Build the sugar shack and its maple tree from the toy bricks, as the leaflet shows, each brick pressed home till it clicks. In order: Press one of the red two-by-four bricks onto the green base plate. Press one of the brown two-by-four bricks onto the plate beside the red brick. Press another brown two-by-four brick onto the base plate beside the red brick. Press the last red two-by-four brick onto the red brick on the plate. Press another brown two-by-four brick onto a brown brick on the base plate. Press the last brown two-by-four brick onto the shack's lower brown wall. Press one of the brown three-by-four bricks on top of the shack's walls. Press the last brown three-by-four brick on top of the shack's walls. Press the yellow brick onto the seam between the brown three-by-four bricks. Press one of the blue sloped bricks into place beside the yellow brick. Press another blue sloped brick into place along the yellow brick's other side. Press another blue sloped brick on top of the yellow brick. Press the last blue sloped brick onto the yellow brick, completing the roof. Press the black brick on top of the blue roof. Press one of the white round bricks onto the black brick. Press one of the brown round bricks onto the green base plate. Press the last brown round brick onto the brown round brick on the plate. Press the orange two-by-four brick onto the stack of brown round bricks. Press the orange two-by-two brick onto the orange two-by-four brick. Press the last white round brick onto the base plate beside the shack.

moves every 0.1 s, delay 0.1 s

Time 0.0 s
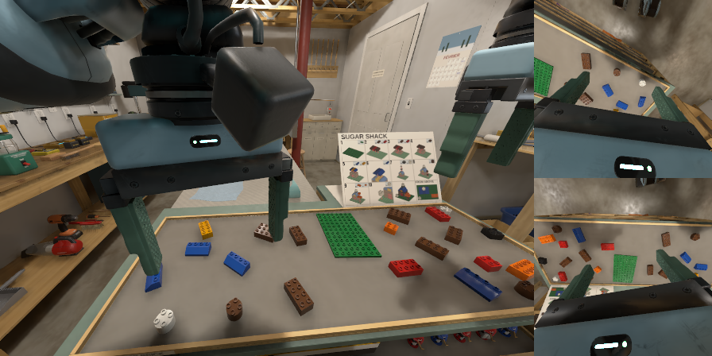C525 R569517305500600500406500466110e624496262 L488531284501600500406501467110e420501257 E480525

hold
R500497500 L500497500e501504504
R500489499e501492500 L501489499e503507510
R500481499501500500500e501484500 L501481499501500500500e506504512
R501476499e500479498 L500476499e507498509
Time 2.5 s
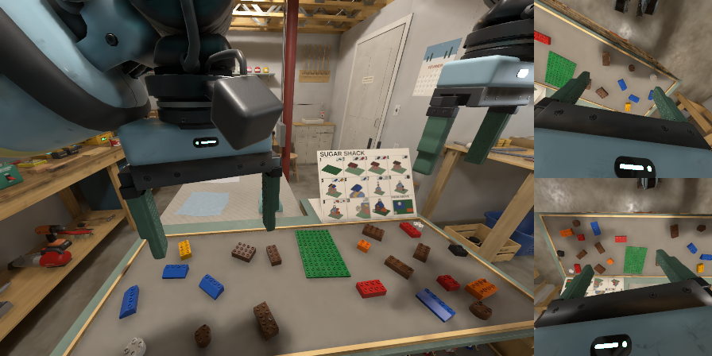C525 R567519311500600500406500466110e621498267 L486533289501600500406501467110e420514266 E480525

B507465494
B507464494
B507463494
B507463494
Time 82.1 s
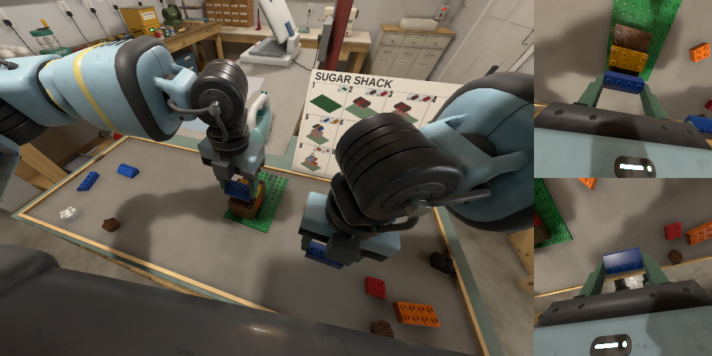C549 R527578280500600500593500464063e603520278 L484578314500600500593500463062e408523308 E510549

hold
L500501500
hold
hold
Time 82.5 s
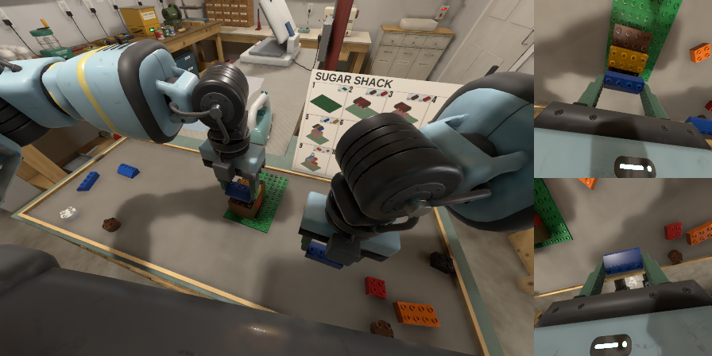C549 R527578280500600500593500464063e603520278 L484578314500600500593500463062e408523308 E510549

hold
hold
L500508500
L499515500
L500514501
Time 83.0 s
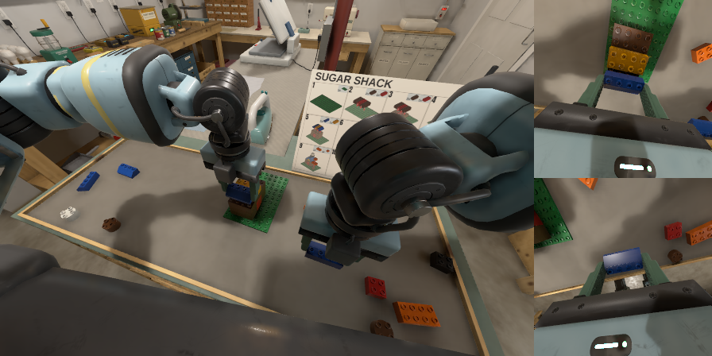C549 R527578280500600500593500464063e603520278 L484581314500600500593500463062e408524309 E510549

L501510502
L502507502
L502504501
L500502501
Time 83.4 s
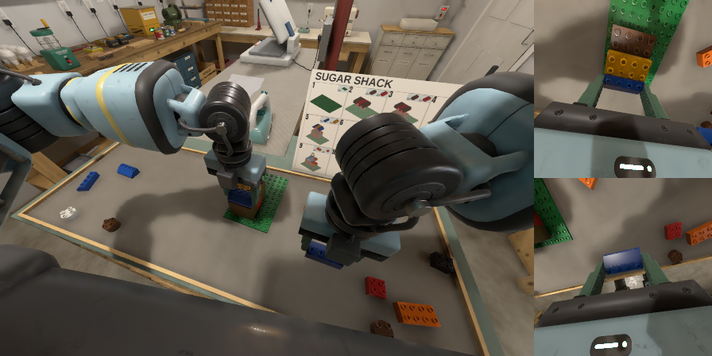C549 R527578280500600500593500464063e603520278 L485585315500600500593500463062e408527309 E510549

L498503501
L499508501e497499499
L499514500e502504501
L500516501e502508502
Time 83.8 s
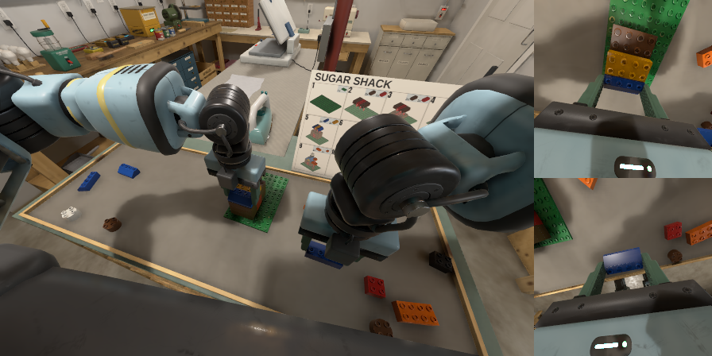C549 R527578281500600500593500464063e603520278 L485586315500600500593500463062e408527309 E510549

L500515501e500506501
Le501505501
L499513500
L499507500
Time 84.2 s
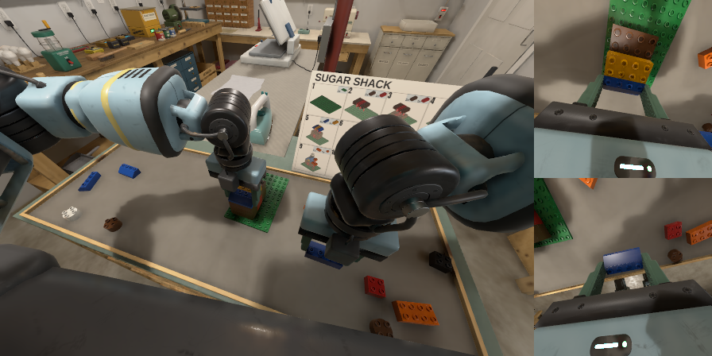C549 R527578280500600500593500464063e603520278 L485587315500600501593500463063e408527310 E510549

L499501499
L499500499
hold
hold
hold
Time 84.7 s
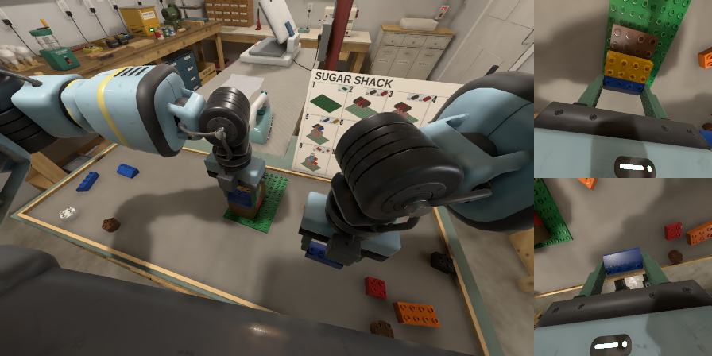C549 R527578280500600500593500464063e603520278 L485587314500600500593500463062e408527309 E510549

L500500500499500500514
hold
hold
hold
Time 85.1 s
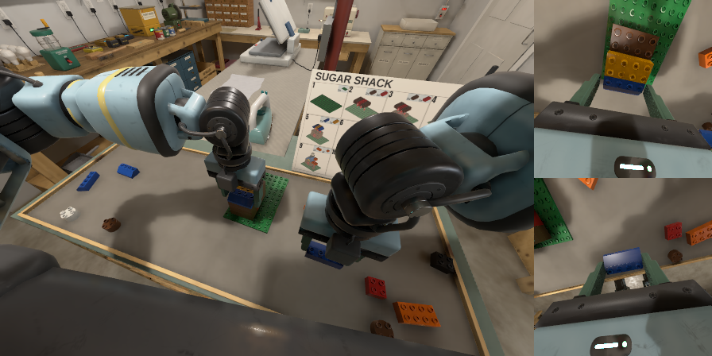C549 R527578280500600500593500464063e603520278 L485587314500600500593499463076e408527309 E510549

hold
R496498506 L500491500
R489495516 L500477500500500500507
R481493526 L491477502500496500500
R475493534 L479489505500490501500
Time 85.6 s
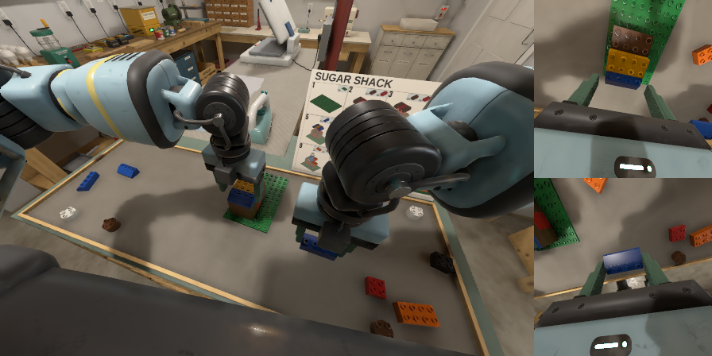C549 R524576285500600500593500464063e601520279 L484580315500600500593499464084e408525309 E510549

R472494539 L466498508500485500500
R472495540 L456501510500480500500
R472496540 L451501510500478500500e460502477
R472498540 L450501510500477500500e459502473
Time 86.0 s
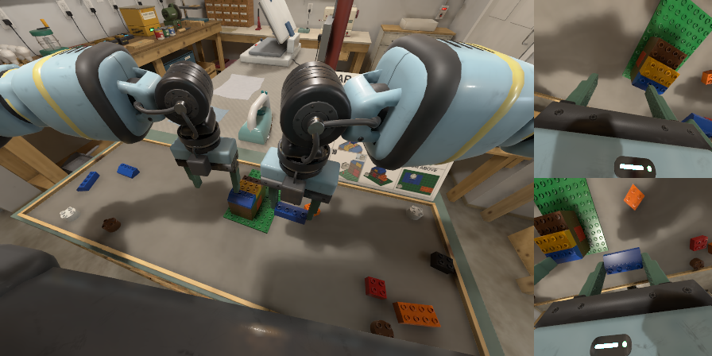C549 R512574302500600499593500464063e588519285 L468579318500600500599500489083e395525303 E510549

R473501540 L450501510500477500500
R472504540 L450502511500477501500
R474506538 L450504511500477501500
R476506535 L451504511500477500500
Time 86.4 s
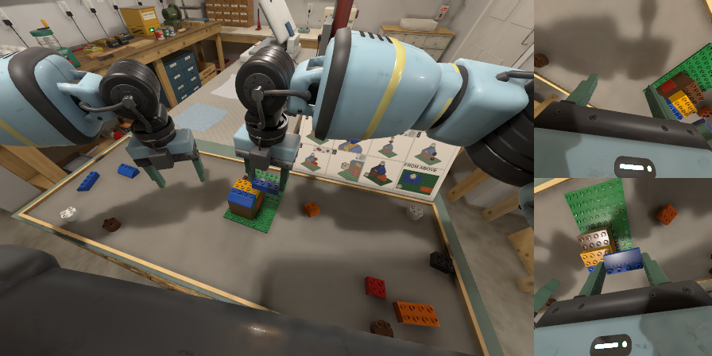C549 R500575320500600499593500464063e572521290 L446580323500600500597500524083e378527291 E510549

R481505527 L451503511500478500500
R487504519 L450504511500478501500
R493504512 L451505511500477501500e482504476
R497505505500501500500 L451505511500477501500
